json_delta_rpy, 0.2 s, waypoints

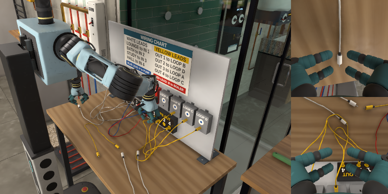R 359 -340 204, 4 0 -100, 0 100 0, 25, tips 19 -20 109, 19 21 109, -19 20 109, -19 -20 109. L 257 296 40, 0 -2 -100, -97 25 0, 24, tips 19 21 110, 19 -20 109, -19 -20 109, -19 20 109. Base. Camera -268 -1089 884, 55 68 -49, 78 -62 1

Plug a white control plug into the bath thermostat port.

{"right": {"position": {"x": -0.2, "y": 0.0, "z": 0.0}, "thumb": {"thumb_x": 0.0, "thumb_y": -0.1, "thumb_z": 0.0}, "index": {"index_x": 0.0, "index_y": 0.7, "index_z": 0.2}, "middle": {"middle_x": 0.0, "middle_y": 0.1, "middle_z": 0.4}, "ring": {"ring_x": 0.0, "ring_y": -0.3, "ring_z": 0.2}}, "left": {"position": {"x": -1.2, "y": -1.1, "z": -9.3}, "rotation": {"roll": 0.0, "pitch": 0.1, "yaw": 0.5}, "thumb": {"thumb_x": 0.0, "thumb_y": 0.8, "thumb_z": -0.7}, "index": {"index_x": 0.0, "index_y": 0.2, "index_z": -0.1}, "middle": {"middle_x": 0.0, "middle_y": 0.0, "middle_z": 0.7}, "ring": {"ring_x": 0.0, "ring_y": -0.1, "ring_z": 0.1}}}
